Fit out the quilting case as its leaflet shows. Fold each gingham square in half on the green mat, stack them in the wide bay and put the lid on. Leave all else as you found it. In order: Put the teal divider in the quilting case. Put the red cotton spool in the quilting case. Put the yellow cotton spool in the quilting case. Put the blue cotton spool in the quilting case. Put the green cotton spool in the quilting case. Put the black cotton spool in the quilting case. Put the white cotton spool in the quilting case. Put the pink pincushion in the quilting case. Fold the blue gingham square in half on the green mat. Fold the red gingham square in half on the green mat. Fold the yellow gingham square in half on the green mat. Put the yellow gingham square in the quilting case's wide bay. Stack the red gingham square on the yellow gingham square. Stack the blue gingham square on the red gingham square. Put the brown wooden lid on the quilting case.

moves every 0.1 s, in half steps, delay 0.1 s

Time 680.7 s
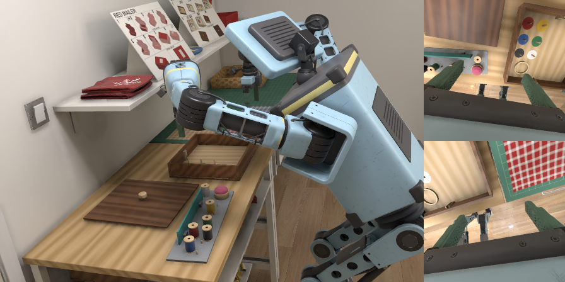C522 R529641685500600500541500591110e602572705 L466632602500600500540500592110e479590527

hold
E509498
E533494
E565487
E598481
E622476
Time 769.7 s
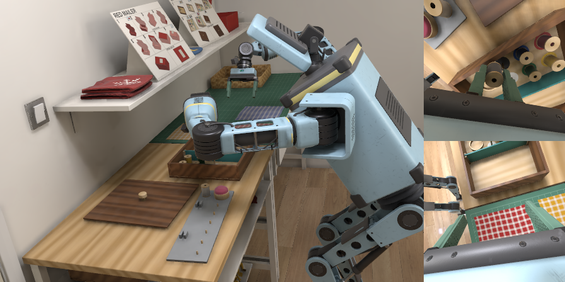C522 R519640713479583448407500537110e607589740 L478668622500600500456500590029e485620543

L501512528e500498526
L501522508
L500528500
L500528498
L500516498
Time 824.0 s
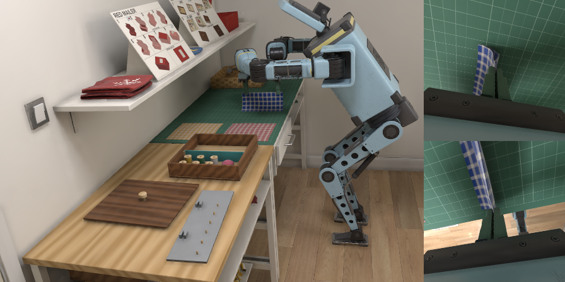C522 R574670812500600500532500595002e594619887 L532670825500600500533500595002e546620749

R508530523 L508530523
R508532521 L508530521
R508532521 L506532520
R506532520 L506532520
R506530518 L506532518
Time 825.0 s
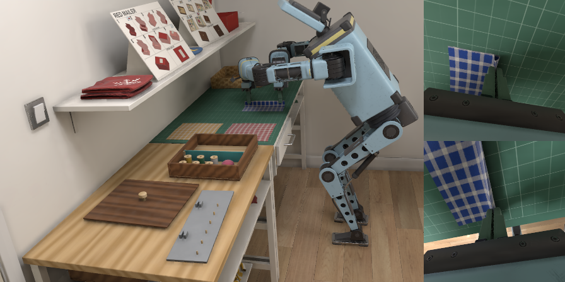C522 R578686822500600500532500595002e600628896 L535686836500600500533500595002e550628760

R503512506 L501512506
R502510504 L500510504
hold
hold
hold
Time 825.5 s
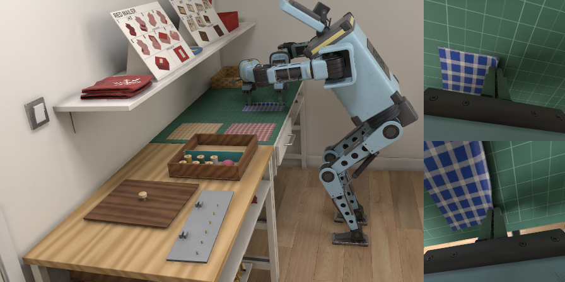C522 R579689824500600500532500595002e602630898 L536689838500600500533500594002e551629762

R502498504500500500510 L502498504500500500510
R503498506500500500518 L503498508500500500518
R503498508 L503498510
R503498510500500500510 L503498508500498500510
R503498510 L503498508
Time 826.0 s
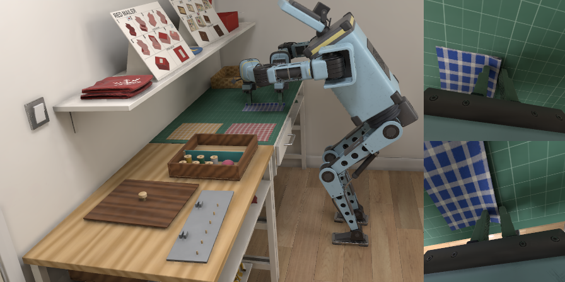C522 R579689825500600500532500595020e603629899 L536689839500600500533500594020e551629763

R503498508500500500507 L503498508500500500507
R501496508 L503496508
R501494506500500500507 L503494506500500500507
R503492506e502488504 L501492506
R502492504 L500492504
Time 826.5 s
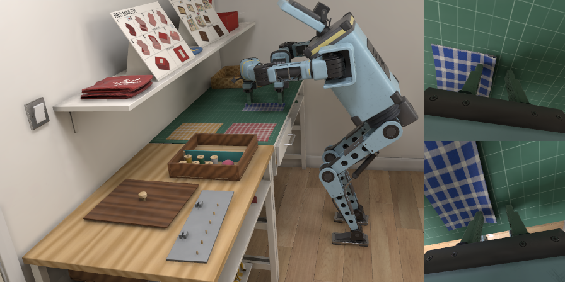C522 R580688828500600500532500595044e604629901 L537688841500600500532500595044e552629765

R500484500 L500484500
R497474494 L499472494
R497460488 L497460488
R497454488 L495456486
R497460490 L497460490
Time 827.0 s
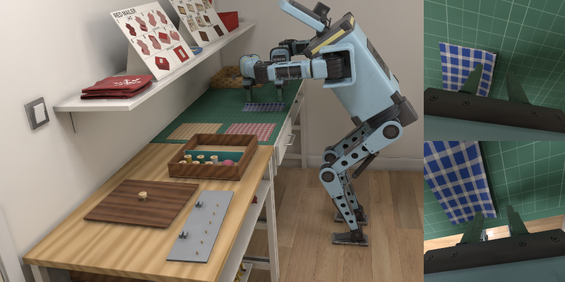C522 R580682827500600500532500595044e603625900 L537681840500600500532500595044e551625764

R497472492 L497472494
R500486496 L498486496
R500496498
R500500500
L500500500
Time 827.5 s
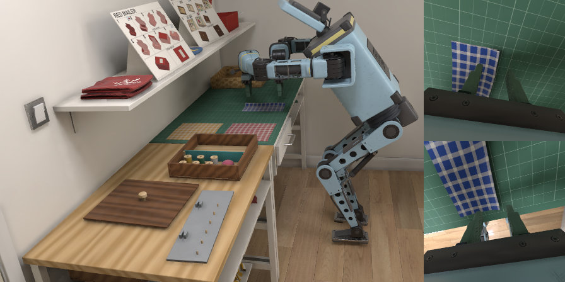C522 R579675825500600500532500595044e602622899 L536675838500600500532500595044e550622763

hold
B500503500
B500507500
L500500498 B500513500
B500518500
B500522500
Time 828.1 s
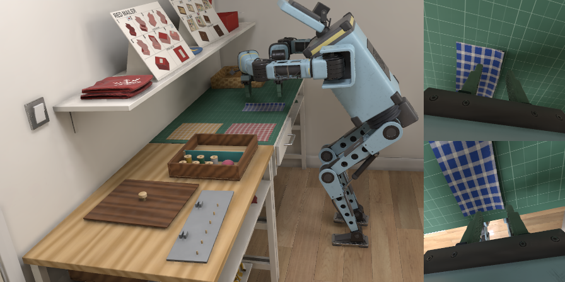C522 R578675822500600500532500595044e601622896 L535675835500600500532500595044e550622760

B500526501
B500529501
B500532500
B500535500
B500536500
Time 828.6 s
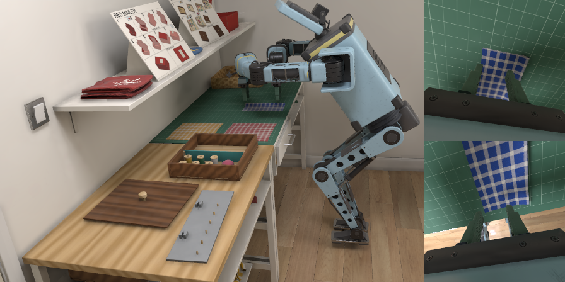C522 R573675807500600500532500595044e596622882 L530675820500600500532500595044e545622746

B500536500
B500536501
B500536501
B500534500
B500532500
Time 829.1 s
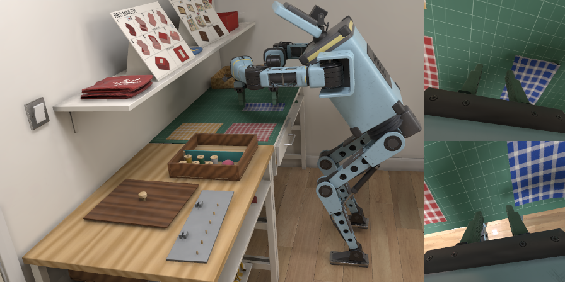C522 R566675788500600500532500595044e589622863 L523675801500600500532500595044e538622727

B500529500
B500525500
B500521500
B500517501
B500512501
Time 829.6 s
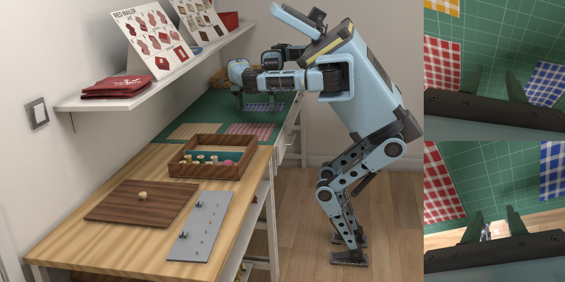C522 R562675774500600500532500595044e585622849 L519675787500600500532500595044e533622713

B500506500
hold
hold
hold
hold
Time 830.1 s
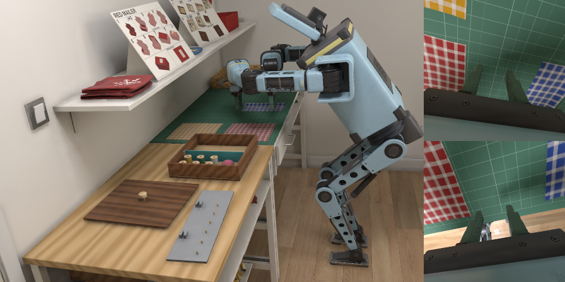C522 R561675772500600500532500595044e583622846 L518675785500600500532500595044e532622710

R494500478 L494500478
R486500457 L486500457
R478500434 L478500436
R475498422 L475500424
R474498418 L474500418
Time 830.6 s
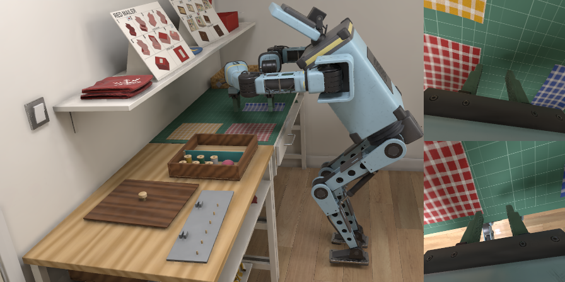C522 R558675761500600500532500595044e578622838 L514675775500600500532500595044e529622701

R474500418 L474500418
R474500418e469494422 L475500420
R474500418e473492420 L475500420
R474498418 L474500418
R477498422 L475500422
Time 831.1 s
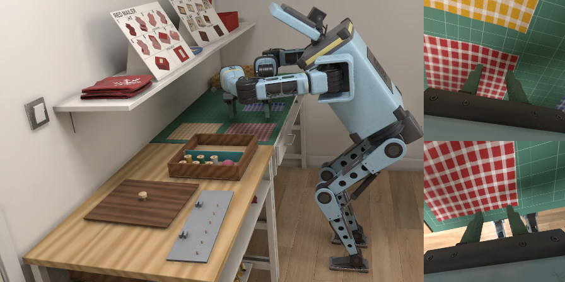C522 R551675739500600500532500595044e568621816 L508675752500600500532500595044e525623679

R480498436 L480498438
R486502455 L486502455
R492512477 L492512477
R497522492 L497522494
R500532500 L500534500
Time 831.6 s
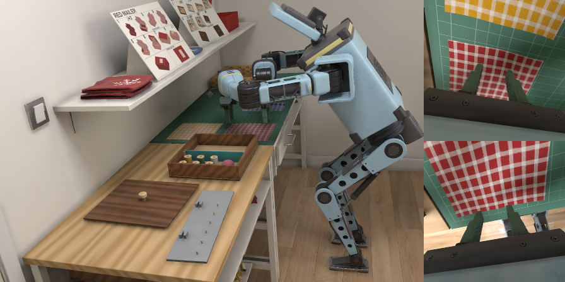C522 R547677726500600500532500595044e566622801 L504677740500600500532500595044e525624666

R500538502 L500538500
R500534500 L500534500
R500526500 L500524500
L500512500
R500504500 L500504500
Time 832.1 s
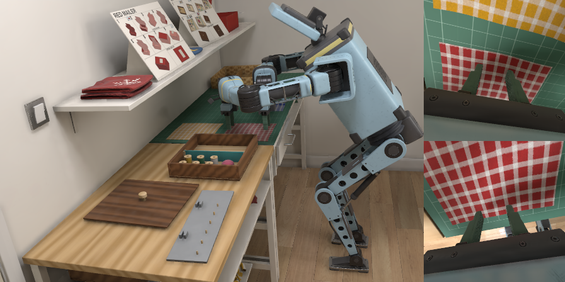C522 R547685726500600500532500595044e566627801 L504685740500600500532500595044e526628666

hold
R500500500
R500500500
R500506504e500496502 L500506504
R503514506 L503514506
R503518508 L503518506
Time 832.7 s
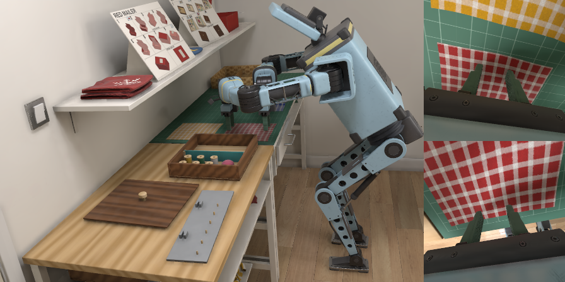C522 R547686727500600500532500595044e566627801 L504686740500600500532500595044e526628666

R503518508 L503518506
R500514504 L500512504
R500510502 L500508502
R500506500 L500504500
R500504500 L500504500
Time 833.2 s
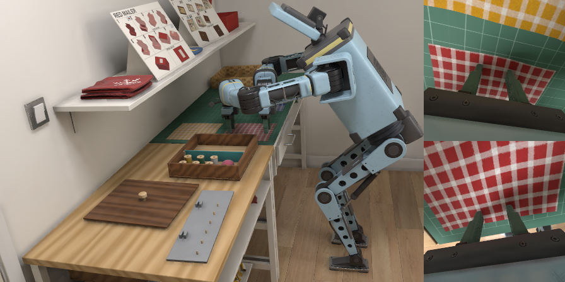C522 R547690728500600500532500595044e566629802 L504689741500600500532500595044e526630667

R500504500 L500506500
R500506500 L500506500
hold
R500504500500500500495 L500504500500500500495
hold
hold
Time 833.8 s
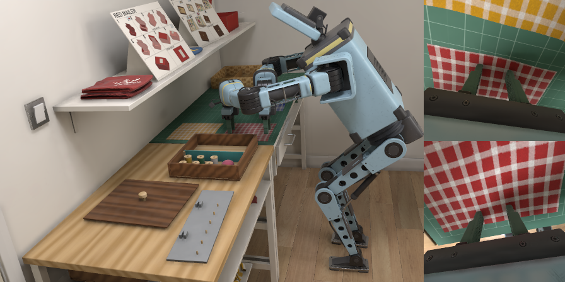C522 R547690728500600500532500595043e566630802 L504690741500600499532501595039e526631667

hold
R500504498498500500494 L500504502502502500494
hold
hold
R500504498500500500495 L500504502500500500495
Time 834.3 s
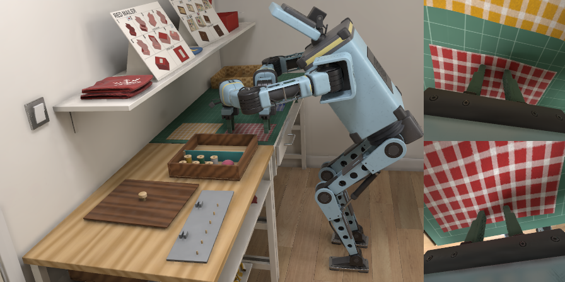C522 R547690728500600500532500595034e566630802 L504690741500600500532500595033e526631667

hold
hold
R500504498498500500495 L500504500502500500495
hold
hold
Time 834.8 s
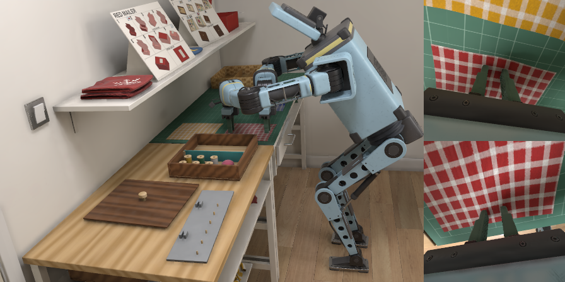C522 R547690728500600501532499595024e566629802 L504690741500600500532500595024e526631667

R498504498498500500495 L500504500500500498495
hold
hold
R500504498500500500494 L500504502500500500495
hold
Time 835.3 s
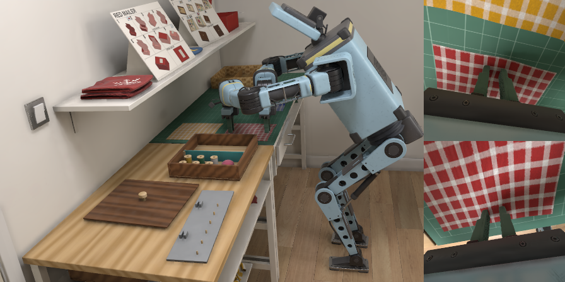C522 R547690728500600500532500595020e566630802 L504690741500600500532500595019e526631667

hold
R500504498498500500496 L500504502502500500495
hold
R500504498500500500497
L500504500500500500497
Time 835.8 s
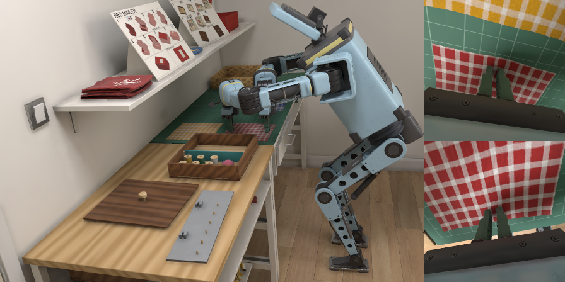C522 R547690728500600500532500595011e566630802 L504690741500600500532500595009e526631667

hold
R500504500498500500497 L500504500500500500497
hold
hold
hold
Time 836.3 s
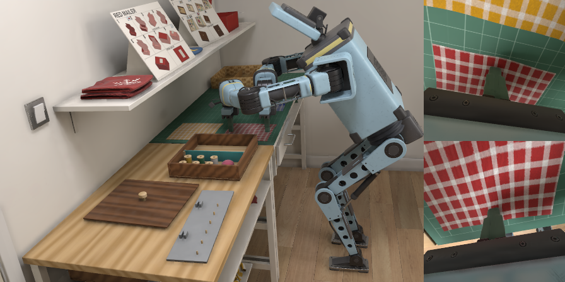C522 R547690728500600500532500595000e566630802 L504690741500600500532500595000e526631667

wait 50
R498494500 L500494500
R498486500500500500517 L500486500500500500517
R500488500 L500486500
R502494500500500500527 L502494500500500500526
L500498500
R500498500500500500519 L500498500500500500519
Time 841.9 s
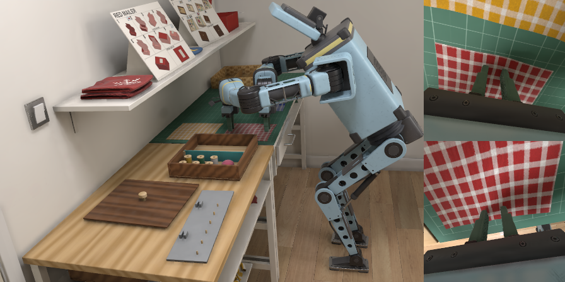C522 R547688728500600500532500595031e566629802 L504688741500600500532500595031e526630667

R500498500 L500496500
R500496500
hold
hold
hold
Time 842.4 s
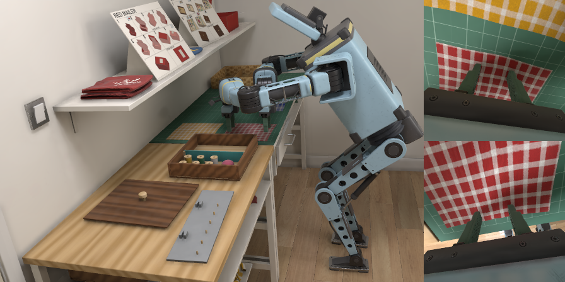C522 R547688728500600500532500595050e566628802 L504687741500600500532500595050e526629667

R498508498 L500508504
R498514496 L501514506
R500514496 L502514504
R500510498 L500510500
R500508500 L500508500
R500508500 L500508500
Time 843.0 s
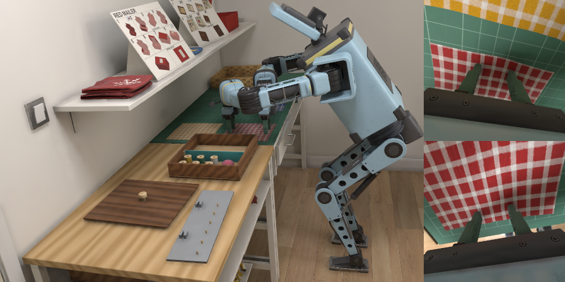C522 R547690727500600500532500595050e566630802 L504690742500600500532500595050e526631668

R500508500
hold
R500508500500500498495 L500508500502500498494
hold
R500508500498500500500
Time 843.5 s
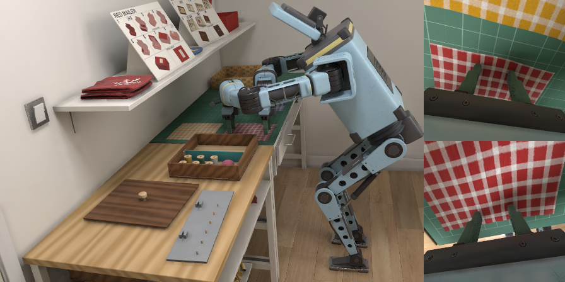C522 R547690727500600501532499595046e566630801 L504690742500600500532500595045e526631668

hold
R500508500498500500494 L500508502500500500495
hold
hold
hold
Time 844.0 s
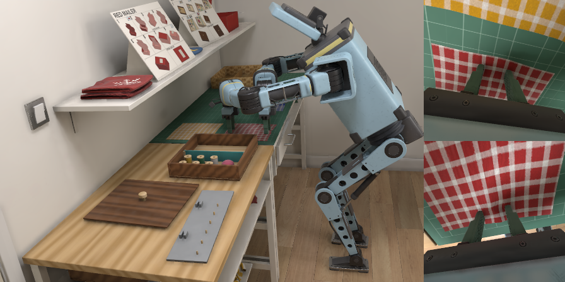C522 R547690727500600500532500595040e566630802 L504690742500600499532501595039e526631668

R500508498498500500494 L500506502502500500495
hold
hold
hold
R498506496498500500495 L500506500500502498495
hold
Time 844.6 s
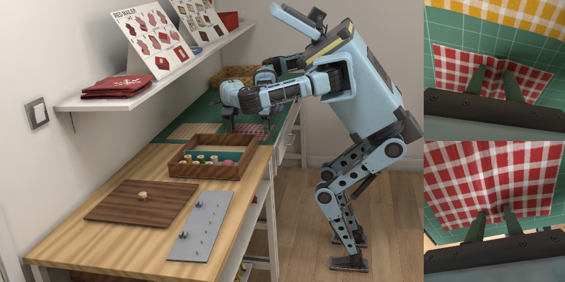C522 R547690728500600501532499595035e566630802 L504690742499600500532501595035e526631668

L502506502502500500500
hold
R500506498498500500494 L500506500500500500494
hold
hold
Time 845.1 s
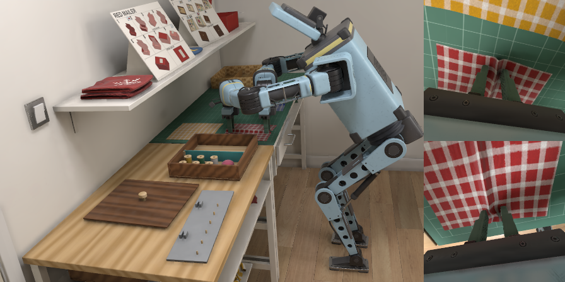C522 R547690727500600501532499595025e566630801 L504690741499600499532501595025e526631668

hold
R500506498500500500495 L500506500502500498495
hold
hold
hold
R500506498498500500494 L500506502500500500495
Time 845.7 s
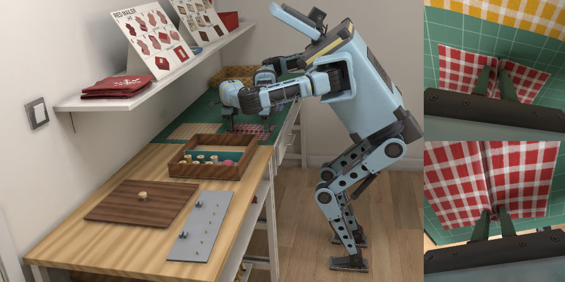C522 R547690727500600501532499595020e566630801 L504690742500600500532500595019e526631668

hold
L502506502
hold
R500506498498500500495 L502506502502500500495
hold
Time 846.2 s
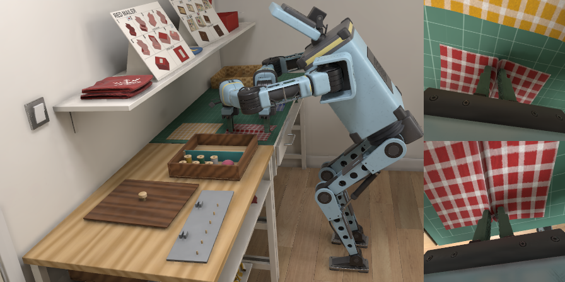C522 R547690727500600501532500595010e566630801 L504690742500600500532500595010e526631668

hold
hold
R500506498500500498497 L500506502500500498497
hold
hold
hold
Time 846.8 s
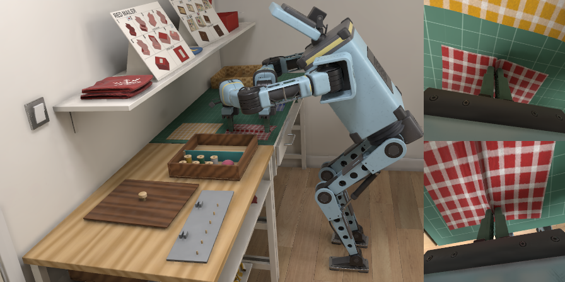C522 R547690727500600501532499595005e566630801 L504690742500600500532500595005e526631668

R500506498498500500497 L500504500500500500497
hold
hold
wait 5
R500502498500500500510
R500500498
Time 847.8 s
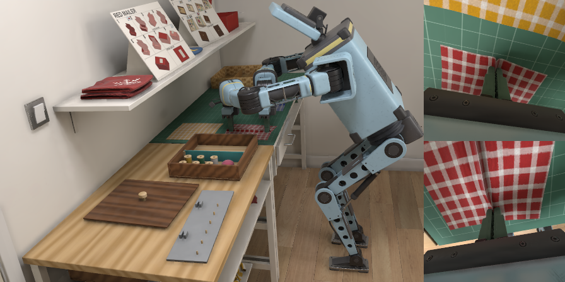C522 R547690727500600500532500595002e566630802 L504690742500600500532500595002e526631668

R500496498
R498494500500500500509
R498494496
R497498492500500500509e497490492
R497500490
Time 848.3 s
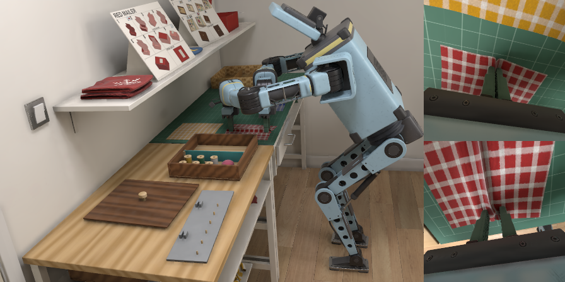C522 R547689727500600500532500595028e566630801 L504690742500600500532500595002e526631668

R497498490
R497498494
hold
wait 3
R500494500
R500488500500500500504
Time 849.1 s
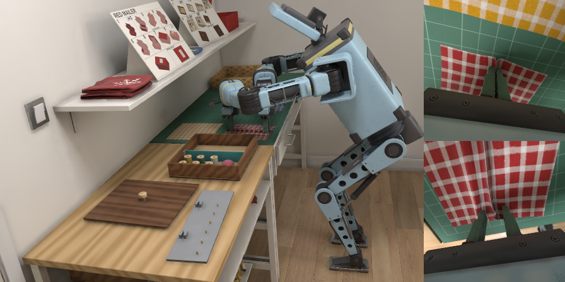C522 R546689725500600500532500595030e566628799 L504690742500600500532500595002e526631668

R498490498
R498498496500500500506
hold
R498502496
R498506496
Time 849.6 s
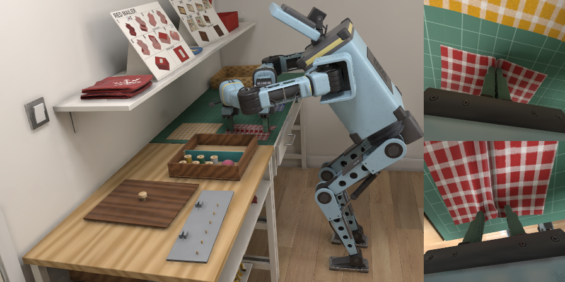C522 R546687725500600500532500595038e566628799 L504690742500600500532500595002e526631668

R500510498
R500512500
R500512500
R500512500
R500510500
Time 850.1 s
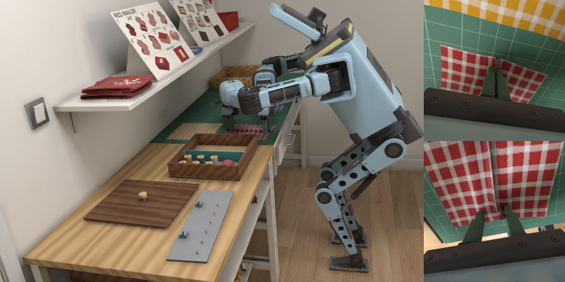C522 R546690724500600500532500595038e566629798 L504690742500600500532500595002e526631668

R500508500
R500508500500500498494
hold
R500508500498500500500
hold
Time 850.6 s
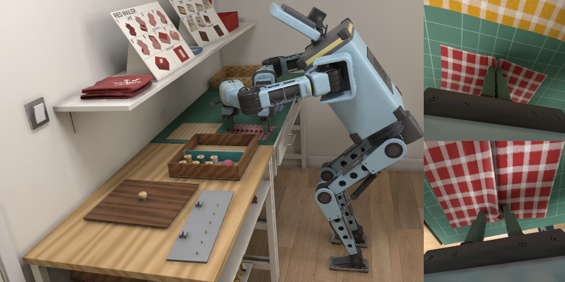C522 R546690724500600501532499595033e566629798 L504690742500600500532500595002e526631668

R500506500498500500495
hold
R500506496498500500495
hold
R500506496500498500494
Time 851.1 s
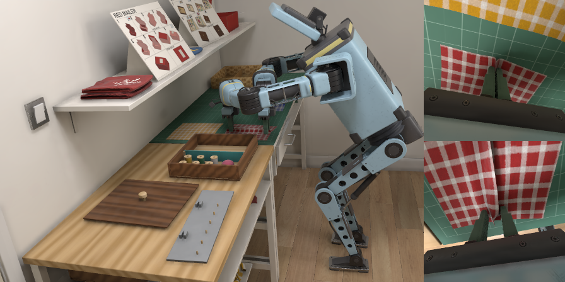C522 R546690725500600500532500595024e566630798 L504690742500600499532500595002e526631668

hold
R500506498498500500495
hold
R500506500498500500496
hold
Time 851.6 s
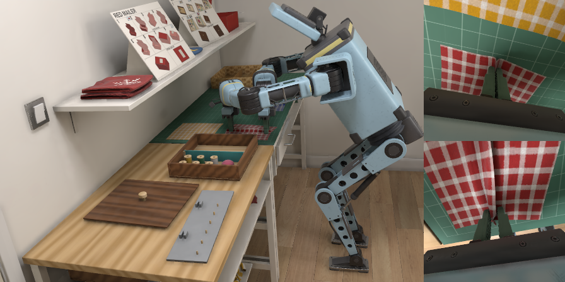C522 R546690724500600500532500595012e566630798 L504690742500600500532500595002e526631668

hold
R500506498500500500496
R500506498500500500496
R498504498500500500497
hold
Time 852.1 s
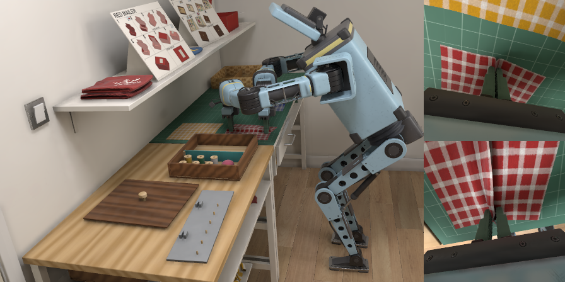C522 R546690724500600501532499595009e566630798 L504690742500600500532500595002e526631668

R500504498498500500497
hold
hold
hold
R500496498500500500497 L500496498
R500488498 L500486498
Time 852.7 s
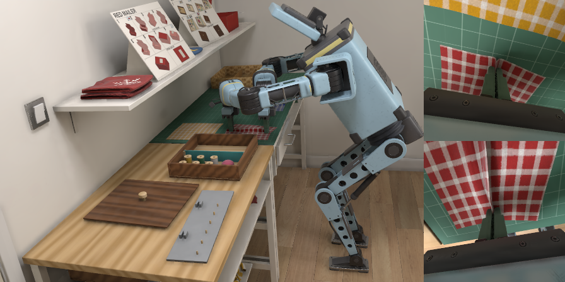C522 R546690724500600500532500595002e566630798 L504690742500600500532500595002e526631668

R500476500 L500472498
R500470502 L500464500
R500468502 L500462502
R500470500 L500466500
R500470500 L500464500e498474500
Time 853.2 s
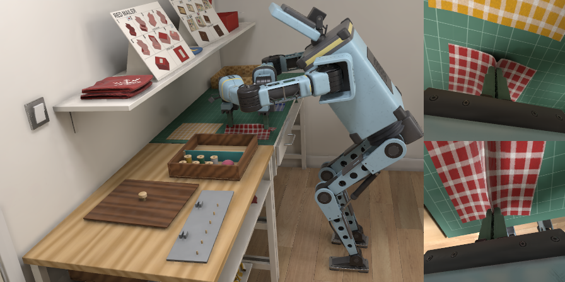C522 R546684724500600500532500595002e566627799 L504683742500600500532500595002e526628668

R500468500 L500464500
R500468502 L500464500
R500470502 L500466500
R500470502e500478504 L500464500
R500470500 L500464500
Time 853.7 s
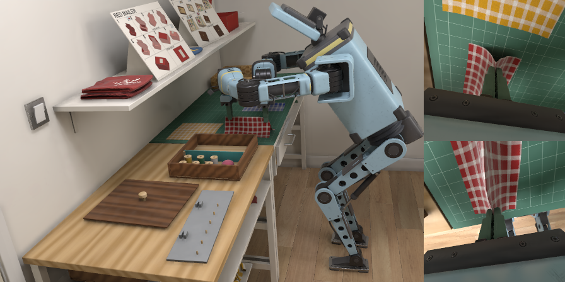C522 R546676724500600500532500595002e566622799 L504673742500600500532500595002e525622668

R500474500 L500472500
R502482502 L500480502
R505490512 L503486512
R508494523 L508492521
R511496531 L511496531
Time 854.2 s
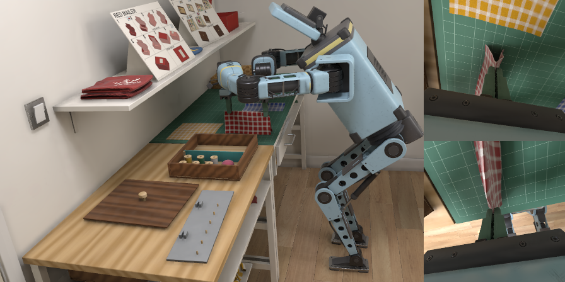C522 R547670725500600500532500595002e566619800 L505666743500600500532500595002e525618669

R511498537 L513498537
R514500541 L516500541
R514500543 L514500545
R516500545 L514500545
R516500545e510496543 L516500545
